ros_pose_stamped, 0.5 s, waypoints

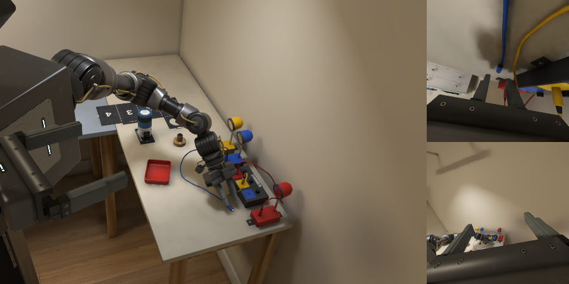R 386 -93 679, 47 88 -7, 88 -47 1, 110. L 467 497 40, 63 -33 -71, 46 89 0, 33. Base. Camera 629 -394 1022, -21 74 -63, 92 37 12
right_pose: {position: {x: 0.3859, y: -0.0931, z: 0.6789}, orientation: {x: -0.625, y: -0.381, z: -0.587, w: 0.347}}
right_gripper: {position: 0.1100}
left_pose: {position: {x: 0.4671, y: 0.4967, z: 0.0404}, orientation: {x: 0.218, y: 0.897, z: -0.093, w: 0.372}}
left_gripper: {position: 0.0335}
base: {forward: 0.0000, left: 0.0000, turn_left: 0.000}

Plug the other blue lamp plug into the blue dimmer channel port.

right_pose: {position: {x: 0.3861, y: -0.0931, z: 0.6788}, orientation: {x: -0.624, y: -0.381, z: -0.587, w: 0.347}}
left_pose: {position: {x: 0.4660, y: 0.4960, z: 0.0140}, orientation: {x: 0.217, y: 0.898, z: -0.092, w: 0.372}}
